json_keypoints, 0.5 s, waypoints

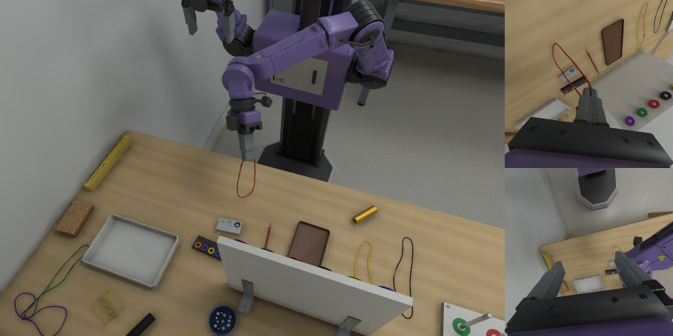R 390 -166 460, 0 0 -100, 0 100 0, 94. L 558 -2 230, 51 30 -80, 39 76 53, 1. Camera 1059 241 950, -53 -24 -81, -39 92 -2
{"right": {"points": [389.6, -165.9, 579.5, 390.0, -222.8, 459.5, 389.7, -108.8, 459.6]}, "left": {"points": [496.1, -37.4, 326.1, 562.0, 6.1, 235.2, 553.7, -10.0, 223.9]}}

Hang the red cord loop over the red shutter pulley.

{"right": {"points": [390.0, -165.1, 579.6, 390.4, -222.1, 459.6, 390.2, -108.1, 459.6]}, "left": {"points": [521.2, 44.9, 371.1, 624.4, 85.1, 323.9, 617.9, 76.5, 306.8]}}
